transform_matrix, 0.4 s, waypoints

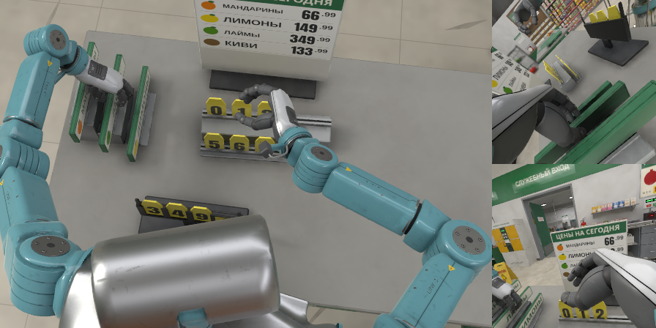R 490 81 270, 7 82 -57, 99 1 14, 23, tips 15 27 125, 21 65 125, 4 65 125. L 494 399 100, -1 5 -100, -19 98 5, 22, tips 15 -28 124, 21 -66 126, 4 -66 125. Base. Camera -45 -92 1440, 34 11 -94, 30 -95 0
right matrix: -0.117 0.990 0.072 0.490 0.579 0.009 0.815 0.081 0.807 0.137 -0.574 0.270; gripper: 0.023; thumb: 0.015 0.027 0.125; index: 0.021 0.065 0.125; middle: 0.004 0.065 0.125
left matrix: -0.982 -0.189 -0.009 0.494 -0.189 0.981 0.047 0.399 0.000 0.048 -0.999 0.100; gripper: 0.022; thumb: 0.015 -0.028 0.124; index: 0.021 -0.066 0.126; middle: 0.004 -0.066 0.125
base: 0.000 0.000 0.000

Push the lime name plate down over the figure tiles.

right matrix: -0.117 0.990 0.073 0.490 0.579 0.009 0.815 0.081 0.807 0.138 -0.574 0.271; thumb: 0.015 0.028 0.125; index: 0.021 0.066 0.125; middle: 0.004 0.065 0.126
left matrix: -0.982 -0.189 -0.010 0.494 -0.190 0.981 0.048 0.400 0.000 0.049 -0.999 0.100; gripper: 0.010; thumb: 0.015 -0.034 0.124; index: 0.021 -0.060 0.126; middle: 0.004 -0.061 0.125
